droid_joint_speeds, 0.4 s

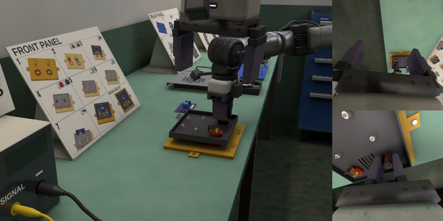R joints 65 59 -71 107 -103 91 76, 490 -325 59, 0 0 -100, -49 -87 0, 23. L joints 104 30 -87 91 103 -97 123, 547 114 294, 1 -5 -100, 87 -49 4, 94. Torso joints 240. Camera 585 619 410, 6 -94 -34, -100 -7 0

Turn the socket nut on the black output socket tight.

[0.06, 0.00, -0.07, 0.00, 0.02, -0.03, -2.08, 0.75, 0.00, 0.00, 0.00, 0.00, 0.00, 0.00, 0.00, 0.00, 0.000]
